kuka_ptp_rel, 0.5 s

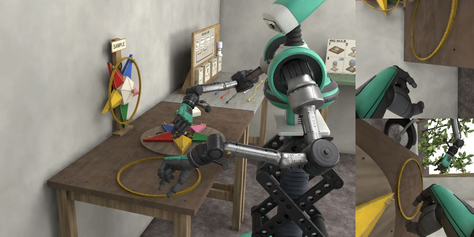R joints 48 38 -61 102 75 -46 -80, 490 11 96, 59 24 -77, -38 92 -1, 22, tips 15 21 124, 15 73 126, 7 43 74, -10 40 66, -21 39 59. L joints -19 39 32 110 63 -53 -76, 437 496 97, 47 43 -77, -67 74 1, 21, tips 15 -21 124, 15 -71 125, 6 -44 74, -10 -41 66, -21 -39 60. Torso joints 297. Base. Camera 215 1582 720, 16 -93 -33, -99 -17 0

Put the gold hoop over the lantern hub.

R: PTP_REL {A1 7.39, A2 -19.53, A3 0.00, A4 -29.90, A5 7.64, A6 -2.62, A7 -15.62}
R: GRIP(14.4)
R: SET_thumb({thumb_x -0.2, thumb_y -0.7, thumb_z 0.1})
R: SET_index({index_x 0.2, index_y -3.8, index_z -0.2})
R: SET_middle({middle_x 0.0, middle_y 0.0, middle_z 0.9})
R: SET_ring({ring_x 0.0, ring_y 0.0, ring_z 0.9})
R: SET_little({little_x 0.8, little_y 0.0, little_z -0.1})
L: PTP_REL {A1 0.54, A2 -0.84, A3 -10.20, A4 5.92, A5 1.41, A6 -0.28, A7 -4.80}
L: GRIP(15.2)
L: SET_thumb({thumb_x -0.1, thumb_y 0.6, thumb_z 0.1})
L: SET_index({index_x 0.2, index_y 2.7, index_z 0.1})
L: SET_middle({middle_x -1.0, middle_y 0.2, middle_z 0.6})
L: SET_ring({ring_x 0.1, ring_y 0.9, ring_z 0.4})
L: SET_little({little_x 0.6, little_y 0.1, little_z 0.6})
